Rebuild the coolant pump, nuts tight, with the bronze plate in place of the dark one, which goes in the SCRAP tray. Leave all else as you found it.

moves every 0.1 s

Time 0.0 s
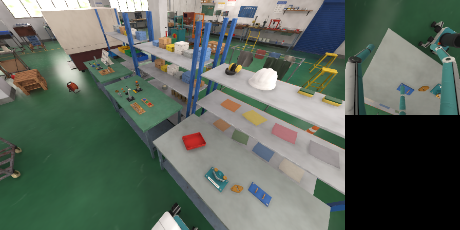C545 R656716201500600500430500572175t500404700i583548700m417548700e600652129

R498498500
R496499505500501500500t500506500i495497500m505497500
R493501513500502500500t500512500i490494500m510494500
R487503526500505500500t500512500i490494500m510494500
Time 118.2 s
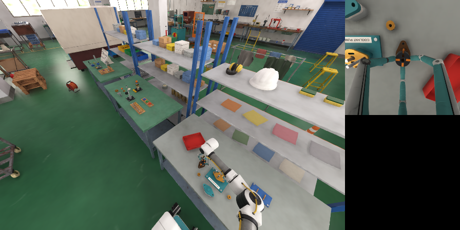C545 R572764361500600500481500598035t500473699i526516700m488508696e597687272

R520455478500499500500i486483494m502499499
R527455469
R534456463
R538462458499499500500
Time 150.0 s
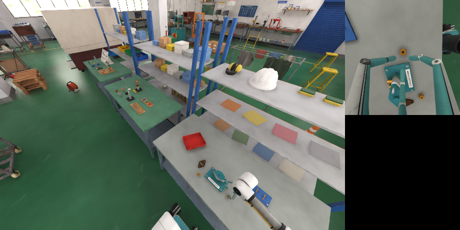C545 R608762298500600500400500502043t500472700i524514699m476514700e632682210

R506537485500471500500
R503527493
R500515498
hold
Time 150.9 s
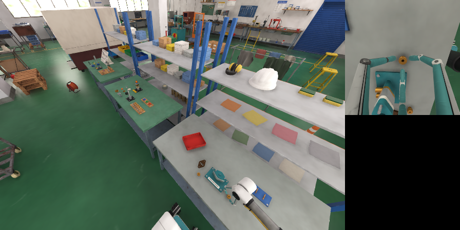C545 R610774294500600500403499477043t500472700i524514700m476514700e631686207

R499516498
R499514499
R499509500
hold
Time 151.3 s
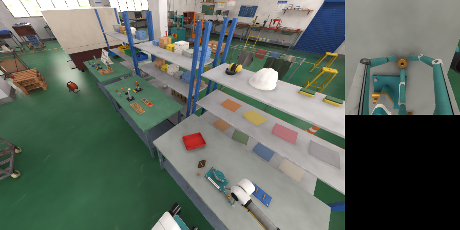C545 R610779294500600500403499477043t500472700i524514700m476514700e631687207

hold
Rt500503500i497499500m503498500
Rt500509500i493496500m507496500
Rt500512500i490494500m510494500
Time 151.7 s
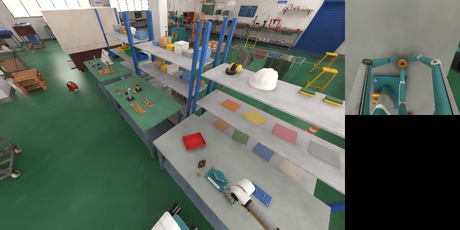C545 R610779294500600500403500477031t500478700i519511700m481511700e631688207

Rt500504499i494496499m506497499
Rt500507497i490494496m510494496
Rt500508497i490494496m511493496
Rt500506498i493497497m508495497
Ri493497498
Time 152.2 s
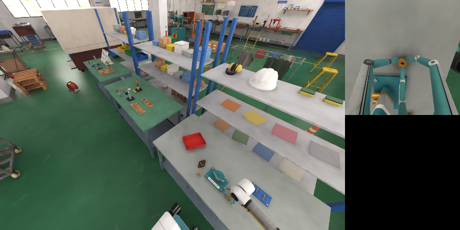C545 R610779294500600500403500477024t500482698i516508699m484509699e630688207

hold
hold
R498490500500499499500
R498479502500496499500
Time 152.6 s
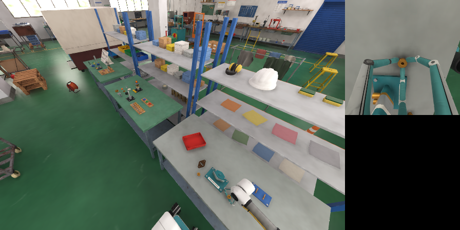C545 R610779294500600500403500476024t500482698i516509699m484509699e631687207

R497464509500484500500
R495453517500470500500
R492446526500455500500t500506499i491495497m509493497
R490443533500445500500t500507498i490494496m510493496
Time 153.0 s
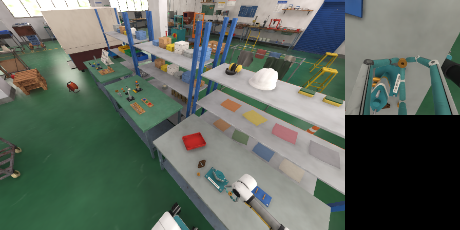C545 R609765299500600500413500450024t500482698i516509699m484509699e632681211

R489444535500440500500t500509498i489494496m512492496e501467533
R489448536500438500500e498468536
R488458538500438500500e495474537
R488470540500439500500e492482538
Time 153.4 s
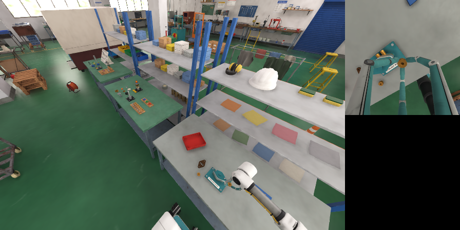C545 R606748311500600500466500406023t500482699i515509698m484509699e632670223

R489488536500446500500e491492533
R492502528500457500500
R494512516501473500500
R497515507501486500500
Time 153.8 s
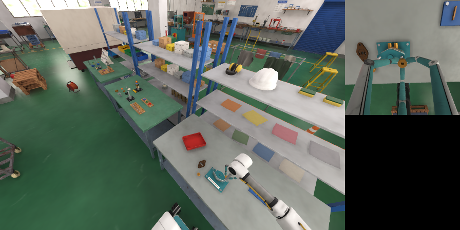C545 R604747320500600500519500402023t500482699i515509698m484509699e629669232

R499511502
R499505500
R498501500
hold
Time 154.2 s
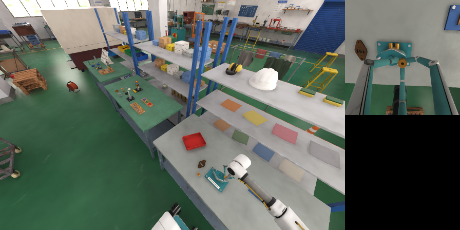C545 R604750321500600500523500403023t500482699i515509698m484509699e629671233

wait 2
R499500500
R499501500
R499503500
R499504500
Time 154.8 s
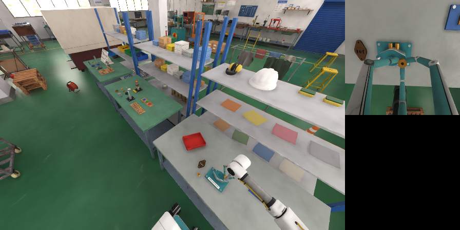C545 R604751321500600500523500403023t500482699i515509698m484509699e629671233

R498504500
R498504500
R498504500
R498505500m511491495
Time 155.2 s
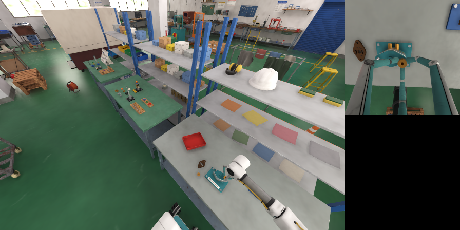C545 R604753321500600500523500403023t500482699i515509698m484509699e629672233

R498505500
R498504500
R498502500
hold
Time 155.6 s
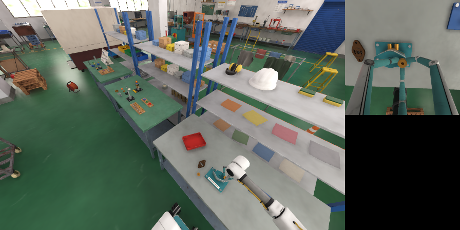C545 R604754321500600500523500403023t500482699i515509698m484508698e628673233

Ri490493496m511492496
hold
R498499500
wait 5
R498499500500524500500
R498499500499549500500t500514495i483489494m518488493
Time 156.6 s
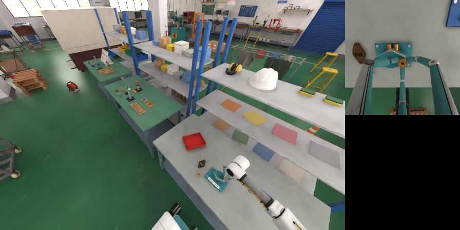C545 R604754321500600500511500401023t500482699i516508698m485509698e628673233

R498499500499568500500t500518493i478487491m521485490
R498499500499574500500i476488491
R498499500500576500500i476489491m520484491e499508499
R499499500500576500500t500518494
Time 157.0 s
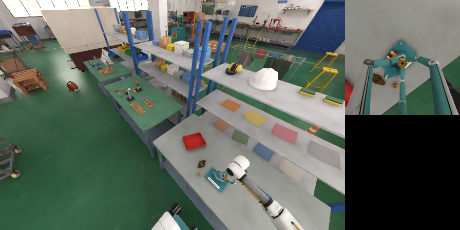C545 R604754321500600500441500419022t500482698i516507698m486509698e628676233

R498499500500576500500
R498499500500576500500
R498499500500577500500e499509498
R498499500499577500500
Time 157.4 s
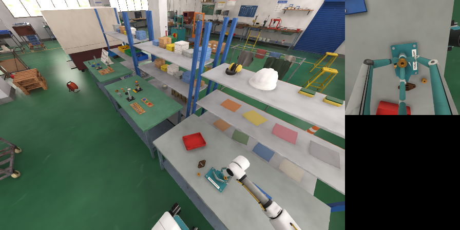C545 R604754321499600500400499505022t500482698i516507698m485509698e627679232

R499499500499577500500
R499499500499576500500
R499499500500576500500
R498499500500576500500e498510498
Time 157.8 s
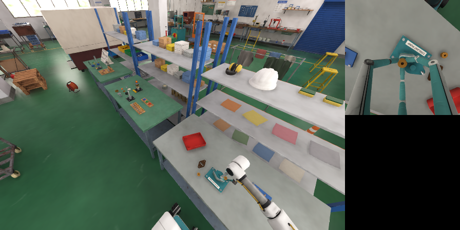C545 R604754321499600500440499580022t500482698i515508698m485508698e627683232

R498499500500577500500
R498499500499577500500
R499499500499577500500
R499499500500576500500m522484490
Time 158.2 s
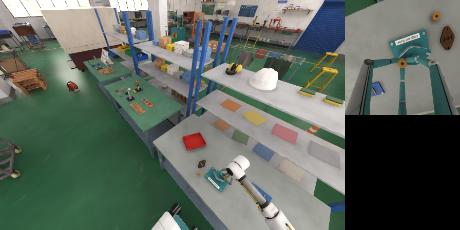C545 R604754321499600500524500597022t500482698i515508698m484508699e625687232

R499499499500576500500e497512498
R498499499500576500500
R498499500499577500500
R498499500499577500500
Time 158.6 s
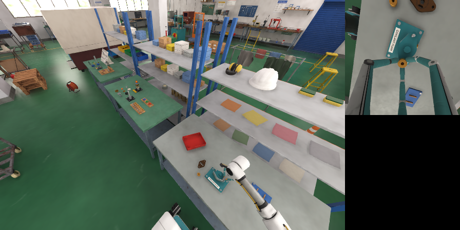C545 R604754321500600500585500553022t500483698i515508698m485508698e624691232

R498499500500577500500e494515500
R498499500500576499500
R498499499500576499500
R498500500500572500500t500513496i482491493m516487493
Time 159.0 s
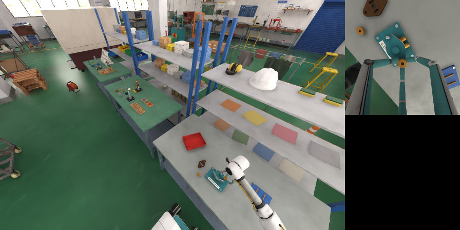C545 R604754321500600500591500458022t500483698i515508698m485508698e622697232

R498499500500548500500t500504499i494497498m506496498
R498499500500518500500t500499500i501500500m499500500
R498499500500479500500t500499500i501501500m499500500e504492499
R498500500500451500500t500498500i501501500m498500500
